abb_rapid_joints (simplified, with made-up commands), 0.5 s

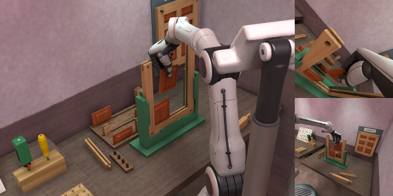R joints 44 13 90 -1 47 -55, 554 -438 340, -8 -24 -97, 98 -22 -3, 11, tips 20 46 178, 30 79 179, 6 78 178, -15 60 82, -31 59 74. Torso joints 430. Base. Camera -205 745 1133, 49 -67 -55, -83 -56 -5
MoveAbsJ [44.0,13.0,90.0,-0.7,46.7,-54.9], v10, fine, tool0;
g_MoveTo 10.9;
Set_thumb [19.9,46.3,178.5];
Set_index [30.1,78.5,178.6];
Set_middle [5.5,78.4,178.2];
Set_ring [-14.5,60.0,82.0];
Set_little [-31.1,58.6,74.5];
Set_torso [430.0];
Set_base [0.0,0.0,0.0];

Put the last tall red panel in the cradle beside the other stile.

MoveAbsJ [47.0,9.3,95.2,3.0,44.1,-60.1], v80, fine, tool0;
g_MoveTo 0.0;
Set_thumb [19.0,62.3,174.1];
Set_index [29.4,69.9,175.6];
Set_middle [6.2,69.2,173.7];
Set_ring [-14.8,60.4,81.9];
Set_little [-30.4,59.2,74.2];
